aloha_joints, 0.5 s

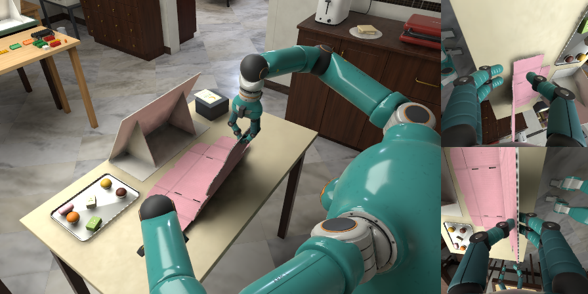R joints 120 44 -65 97 -81 100 73, 472 -14 272, 9 2 -100, -98 -15 -9, 0, tips 0 -6 144, 12 8 146, -12 7 146. L joints 83 106 -65 120 -75 53 34, 472 326 157, 30 -30 -91, 95 5 30, 38, tips 0 29 146, 12 -27 146, -12 -27 146. Torso joints 413. Base. Camera 49 659 897, 46 -61 -64, -80 -60 1
[1.445, 1.844, -1.135, 2.087, -1.305, 0.917, 0.592, 0.30, 0.000, 0.029, 0.146, 0.012, -0.027, 0.146, -0.012, -0.027, 0.146, 2.094, 0.767, -1.133, 1.697, -1.407, 1.741, 1.267, 0.00, 0.000, -0.006, 0.144, 0.012, 0.008, 0.146, -0.012, 0.007, 0.146, 0.413, 0.000, 0.000, 0.000]

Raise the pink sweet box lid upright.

[1.444, 1.843, -1.136, 2.086, -1.305, 0.917, 0.592, 0.30, 0.000, 0.028, 0.146, 0.012, -0.027, 0.146, -0.012, -0.027, 0.147, 2.133, 0.878, -1.146, 1.782, -1.252, 1.765, 0.931, 0.00, 0.000, 0.024, 0.124, 0.012, -0.016, 0.132, -0.012, -0.016, 0.132, 0.413, 0.000, 0.000, 0.000]
